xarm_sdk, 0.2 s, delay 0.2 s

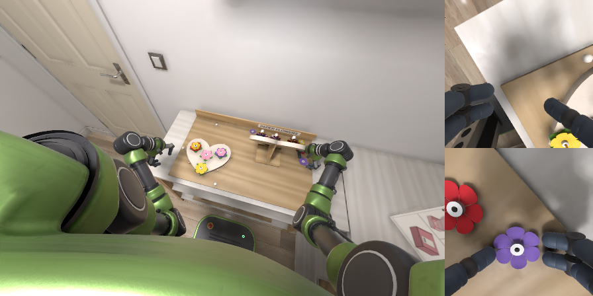R 595 -331 13, 0 0 -100, -62 -79 0, 48, tips 0 -33 131, 12 32 133, -12 32 132. L 355 406 111, 0 0 -100, 86 -50 0, 53, tips 0 36 133, 12 -34 134, -12 -35 135. Base. Camera 98 19 811, 49 14 -86, 28 -96 0
right.set_servo_cartesian([595.2, -330.9, 13.4, -180.0, 0.1, -38.1])
right.set_gripper_position(323)
right.move_thumb(0.0, -32.9, 131.3)
right.move_index(11.5, 32.2, 132.7)
right.move_middle(-11.5, 32.0, 132.5)
left.set_servo_cartesian([355.0, 406.2, 111.3, 179.9, 0.0, 59.8])
left.set_gripper_position(358)
left.move_thumb(0.0, 35.7, 133.0)
left.move_index(11.5, -34.2, 134.3)
left.move_middle(-11.5, -34.8, 134.5)
base.move(0.0, 0.0, 0.0)

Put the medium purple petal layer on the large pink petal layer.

right.set_servo_cartesian([594.9, -330.9, 11.5, -180.0, 0.1, -38.1])
right.set_gripper_position(224)
right.move_thumb(0.0, -25.9, 129.7)
right.move_index(11.5, 24.5, 131.1)
right.move_middle(-11.5, 25.1, 130.9)
left.set_servo_cartesian([355.1, 406.2, 111.2, 179.9, 0.0, 59.8])
left.set_gripper_position(361)
left.move_thumb(0.0, 35.9, 133.0)
left.move_index(11.5, -34.5, 134.4)
left.move_middle(-11.5, -34.9, 134.6)
base.move(0.1, 0.1, 0.0)
